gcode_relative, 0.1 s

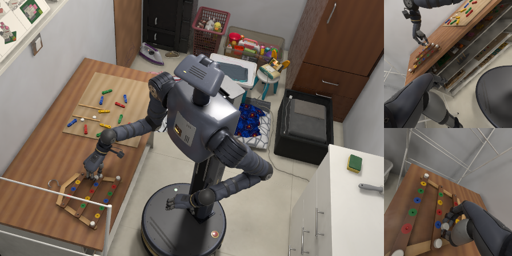R 440 -224 72, 0 0 -100, 98 19 0, 12, tips 15 33 124, 24 60 125, 6 60 125, -10 42 56, -22 42 51. L 199 137 35, 0 0 -100, -50 86 0, 96, tips 15 12 123, 21 -106 124, 4 -106 125, -13 -107 122, -28 -104 102. Base. Camera 870 747 1622, -49 -46 -74, -77 63 11

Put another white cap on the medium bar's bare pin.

T1 G91 G1 X19.7 Y12.0 Z-0.6 A0.0 B0.0 C0.0 S0.0
